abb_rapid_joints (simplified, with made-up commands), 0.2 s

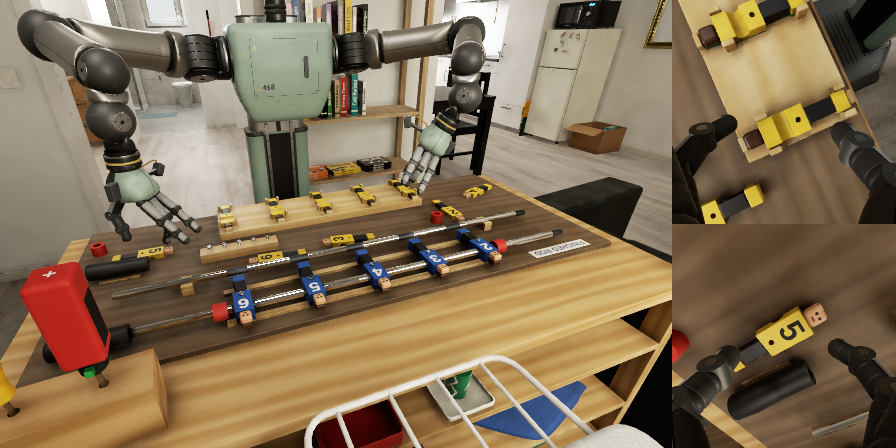R joints 113 60 -121 99 -77 9 64, 517 -405 63, 1 -1 -100, 47 88 0, 71, tips 0 -45 145, 23 103 129, 0 44 147, -23 102 130. L joints 107 58 -114 103 -69 35 110, 463 243 85, -23 -44 -87, -88 47 -1, 76, tips 0 48 145, 23 -100 132, 0 -46 147, -23 -102 130. Torso joints 672. Base. Camera 1250 -247 424, -83 29 -47, 34 94 -2
T_ROB_R: MoveAbsJ [113.1,60.0,-121.2,98.5,-77.1,8.7,64.4], v10, fine, tool0;
T_ROB_R: g_MoveTo 71.0;
T_ROB_R: Set_thumb [0.0,-45.1,144.8];
T_ROB_R: Set_index [23.0,102.6,129.2];
T_ROB_R: Set_middle [0.0,43.6,146.8];
T_ROB_R: Set_ring [-23.0,101.7,130.0];
T_ROB_L: MoveAbsJ [107.0,57.9,-113.9,103.3,-68.6,35.0,109.7], v10, fine, tool0;
T_ROB_L: g_MoveTo 76.0;
T_ROB_L: Set_thumb [0.0,48.0,145.0];
T_ROB_L: Set_index [23.0,-100.0,131.5];
T_ROB_L: Set_middle [0.0,-45.8,146.5];
T_ROB_L: Set_ring [-23.0,-101.9,129.6];
Set_torso [671.8];
Set_base [0.0,0.0,0.0];

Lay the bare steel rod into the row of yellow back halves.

T_ROB_R: MoveAbsJ [112.9,58.6,-121.3,96.7,-76.8,9.5,58.5], v40, fine, tool0;
T_ROB_R: g_MoveTo 58.5;
T_ROB_R: Set_thumb [0.0,-37.1,144.8];
T_ROB_R: Set_index [23.0,102.3,129.4];
T_ROB_R: Set_middle [0.0,36.6,146.8];
T_ROB_R: Set_ring [-23.0,102.5,129.5];
T_ROB_L: MoveAbsJ [108.2,53.1,-116.2,98.0,-71.8,37.2,99.2], v150, fine, tool0;
T_ROB_L: g_MoveTo 63.5;
T_ROB_L: Set_thumb [0.0,41.0,145.0];
T_ROB_L: Set_index [23.0,-102.4,129.3];
T_ROB_L: Set_middle [0.0,-37.8,146.5];
T_ROB_L: Set_ring [-23.0,-102.4,128.9];
